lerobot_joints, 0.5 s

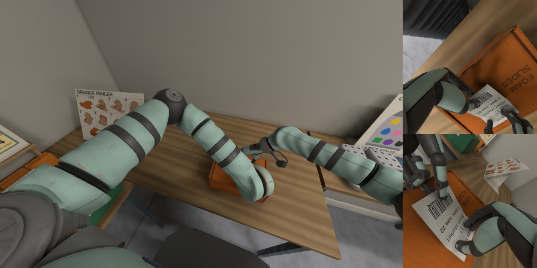R joints 68 40 -70 85 115 -61 -26, 482 -36 912, 0 0 -100, 0 100 0, 28, tips 13 18 104, 18 57 104, 3 60 104. L joints 96 19 -101 110 80 -84 -27, 400 -35 927, 88 3 -47, 46 15 88, 0, tips 12 -32 104, 14 -46 105, 5 -38 54. Torso joints 296. Base. Camera 108 27 1427, 65 25 -71, 33 -94 -3
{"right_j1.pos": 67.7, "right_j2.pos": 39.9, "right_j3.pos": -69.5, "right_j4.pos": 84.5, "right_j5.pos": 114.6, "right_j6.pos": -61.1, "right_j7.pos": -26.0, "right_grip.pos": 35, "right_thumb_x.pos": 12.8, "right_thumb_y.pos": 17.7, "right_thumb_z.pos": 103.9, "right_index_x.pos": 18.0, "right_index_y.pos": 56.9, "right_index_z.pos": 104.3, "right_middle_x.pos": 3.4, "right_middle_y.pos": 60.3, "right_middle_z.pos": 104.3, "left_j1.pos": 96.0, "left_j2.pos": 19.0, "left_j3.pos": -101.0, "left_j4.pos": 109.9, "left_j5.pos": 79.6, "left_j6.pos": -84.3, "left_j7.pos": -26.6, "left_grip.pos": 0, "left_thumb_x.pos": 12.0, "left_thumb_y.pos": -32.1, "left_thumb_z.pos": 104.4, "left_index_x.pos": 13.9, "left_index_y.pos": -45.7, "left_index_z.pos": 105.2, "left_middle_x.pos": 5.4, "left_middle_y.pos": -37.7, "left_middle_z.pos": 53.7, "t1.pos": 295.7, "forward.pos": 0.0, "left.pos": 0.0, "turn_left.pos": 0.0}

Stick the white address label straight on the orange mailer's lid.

{"right_j1.pos": 66.9, "right_j2.pos": 39.6, "right_j3.pos": -69.5, "right_j4.pos": 84.2, "right_j5.pos": 114.3, "right_j6.pos": -60.6, "right_j7.pos": -26.8, "right_grip.pos": 33, "right_thumb_x.pos": 12.9, "right_thumb_y.pos": 20.5, "right_thumb_z.pos": 104.1, "right_index_x.pos": 18.0, "right_index_y.pos": 59.7, "right_index_z.pos": 105.7, "right_middle_x.pos": 3.5, "right_middle_y.pos": 60.5, "right_middle_z.pos": 105.4, "left_j1.pos": 96.9, "left_j2.pos": 18.2, "left_j3.pos": -101.3, "left_j4.pos": 112.6, "left_j5.pos": 80.1, "left_j6.pos": -86.1, "left_j7.pos": -22.6, "left_grip.pos": 10, "left_thumb_x.pos": 13.0, "left_thumb_y.pos": -25.1, "left_thumb_z.pos": 104.4, "left_index_x.pos": 12.2, "left_index_y.pos": -56.9, "left_index_z.pos": 104.6, "left_middle_x.pos": 5.5, "left_middle_y.pos": -36.5, "left_middle_z.pos": 61.1, "t1.pos": 295.2, "forward.pos": 0.0, "left.pos": -0.1, "turn_left.pos": 0.0}
